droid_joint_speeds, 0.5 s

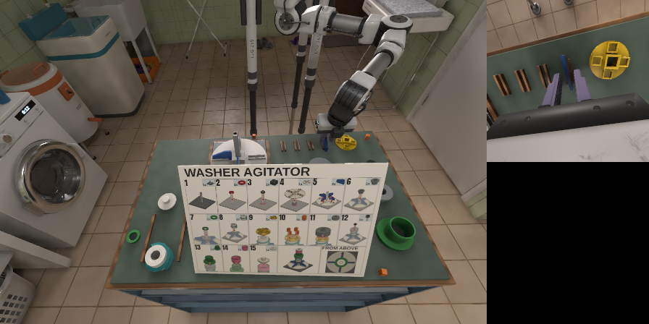R joints -63 89 94 105 82 97 138, 667 94 52, -26 0 -97, -1 100 0, 23. Torso joints 680. Base. Camera 1216 -167 627, -62 -5 -78, 0 100 -7

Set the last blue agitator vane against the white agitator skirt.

[0.00, -0.02, 0.03, 0.01, 0.03, -0.02, 0.00, 1.00, 0.000, 0.000, 0.000, 0.000]
